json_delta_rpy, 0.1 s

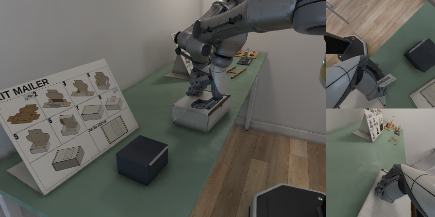R 608 15 875, 21 16 -96, -25 -95 -21, 0, tips 18 46 133, 25 54 135, 6 52 134, -11 55 131. L 555 262 957, 76 -21 -61, 59 -16 79, 24, tips 15 -30 134, 25 -71 135, 7 -71 135, -11 -71 131. Base. Camera 405 978 1282, 30 -84 -45, -94 -33 0

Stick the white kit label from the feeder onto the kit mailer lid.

{"left": {"position": {"x": -0.1, "y": 0.5, "z": 0.4}}}
